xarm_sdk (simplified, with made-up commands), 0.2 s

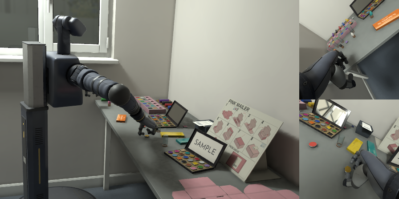R 413 -325 12, 10 22 -97, 96 -28 4, 20, tips 16 23 106, 17 71 107, 7 43 74, -10 40 66, -22 39 59. L 383 323 80, 4 2 -100, -94 34 -3, 22, tips 16 -21 106, 17 -72 108, 6 -43 74, -9 -40 66, -21 -39 59. Base. Camera -599 -1757 659, 56 79 -24, 82 -56 6
right.set_servo_cartesian([413.2, -325.4, 11.7, 177.8, -14.1, 74.4])
right.set_gripper_position(173)
right.move_thumb(16.3, 22.7, 106.4)
right.move_index(16.7, 71.5, 107.4)
right.move_middle(6.5, 43.2, 73.9)
right.move_ring(-9.7, 40.3, 65.7)
right.move_little(-21.7, 39.4, 59.3)
left.set_servo_cartesian([382.9, 322.5, 79.9, -178.1, 2.2, -109.9])
left.set_gripper_position(192)
left.move_thumb(16.4, -21.1, 106.3)
left.move_index(16.7, -72.1, 107.7)
left.move_middle(6.2, -43.3, 74.2)
left.move_ring(-9.5, -40.1, 65.5)
left.move_little(-21.0, -39.4, 59.1)
base.move(0.0, 0.0, 0.0)

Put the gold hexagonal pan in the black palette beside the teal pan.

right.set_servo_cartesian([413.2, -324.4, 4.6, 177.8, -14.1, 74.4])
right.set_gripper_position(134)
right.move_thumb(17.3, 27.7, 106.4)
right.move_index(17.7, 66.5, 107.4)
right.move_middle(6.5, 43.3, 73.3)
right.move_little(-21.5, 39.4, 59.3)
left.set_servo_cartesian([382.7, 322.5, 79.9, -178.1, 2.2, -109.9])
left.move_thumb(16.3, -21.0, 106.3)
left.move_index(16.7, -72.2, 107.6)
left.move_middle(6.2, -43.3, 74.3)
left.move_ring(-9.5, -40.0, 65.5)
left.move_little(-21.6, -39.5, 58.6)
